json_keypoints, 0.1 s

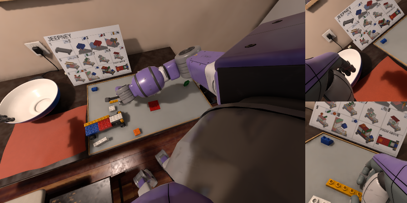R 507 -97 22, 11 27 -96, 91 -40 -1, 14, tips 18 26 106, 17 67 108, 7 44 74, -10 40 66. L 515 309 221, 0 0 -100, -87 50 0, 96, tips 15 12 123, 21 -106 124, 4 -106 125, -13 -107 122. Base. Head -41 61. Camera 119 -43 585, 37 -32 -87, -66 -75 0
{"right": {"points": [493.6, -128.6, 137.1, 491.1, -89.8, 22.2, 522.5, -103.6, 22.0], "thumb": [17.6, 26.1, 106.2], "index": [17.3, 67.3, 107.9], "middle": [6.5, 43.6, 74.1], "ring": [-10.0, 40.3, 66.0]}, "left": {"points": [515.5, 308.6, 341.4, 465.1, 337.9, 221.6, 565.6, 279.9, 221.3], "thumb": [15.1, 12.0, 123.1], "index": [21.1, -105.7, 124.2], "middle": [4.0, -106.2, 125.3], "ring": [-12.5, -106.9, 121.6]}, "base": [0.0, 0.0, 0.000], "head": [-0.716, 1.065]}

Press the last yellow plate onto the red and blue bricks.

{"right": {"points": [494.5, -128.9, 125.2, 492.4, -90.1, 10.4, 523.7, -103.9, 10.2], "thumb": [17.6, 25.9, 106.2], "index": [17.3, 67.1, 107.9], "middle": [6.5, 43.7, 73.3], "ring": [-10.0, 40.2, 65.5]}, "left": {"points": [515.5, 308.6, 341.6, 465.1, 337.9, 221.7, 565.6, 279.9, 221.5]}, "base": [0.1, 0.0, 0.000]}
